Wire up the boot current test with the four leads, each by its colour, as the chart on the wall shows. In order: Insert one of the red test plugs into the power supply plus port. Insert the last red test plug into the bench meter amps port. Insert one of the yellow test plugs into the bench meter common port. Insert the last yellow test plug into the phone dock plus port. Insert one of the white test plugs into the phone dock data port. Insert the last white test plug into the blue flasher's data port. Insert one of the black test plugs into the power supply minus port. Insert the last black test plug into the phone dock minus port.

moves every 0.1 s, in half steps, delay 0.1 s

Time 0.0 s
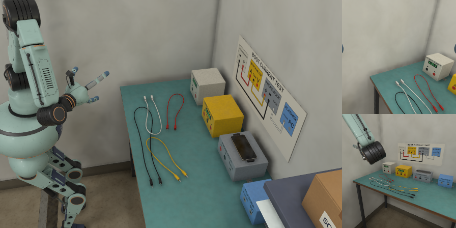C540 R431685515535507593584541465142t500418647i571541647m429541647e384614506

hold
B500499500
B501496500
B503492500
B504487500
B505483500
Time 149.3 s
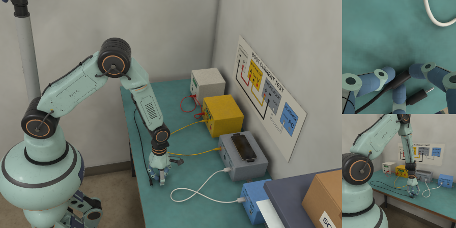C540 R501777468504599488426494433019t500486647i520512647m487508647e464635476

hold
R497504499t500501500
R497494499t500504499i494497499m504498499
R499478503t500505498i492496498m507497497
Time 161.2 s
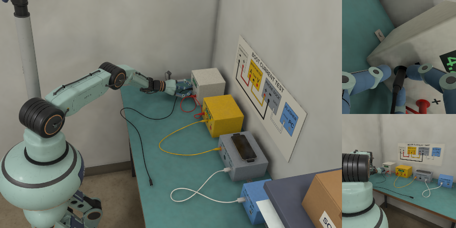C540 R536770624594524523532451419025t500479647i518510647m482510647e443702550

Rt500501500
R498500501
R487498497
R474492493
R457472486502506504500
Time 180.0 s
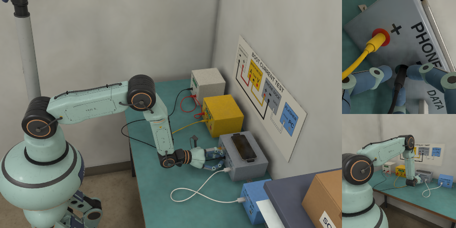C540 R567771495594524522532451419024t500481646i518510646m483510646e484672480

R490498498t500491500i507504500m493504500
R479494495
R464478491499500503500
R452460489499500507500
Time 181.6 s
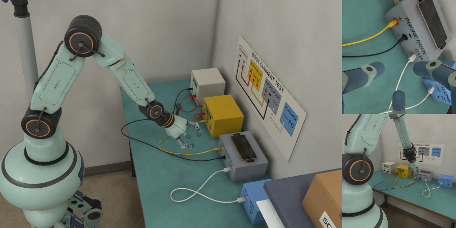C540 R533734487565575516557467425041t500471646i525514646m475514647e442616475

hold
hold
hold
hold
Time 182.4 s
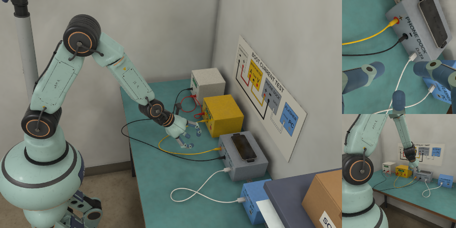C540 R532733486564575516557467425041t500471646i525514646m475514647e442616475

done
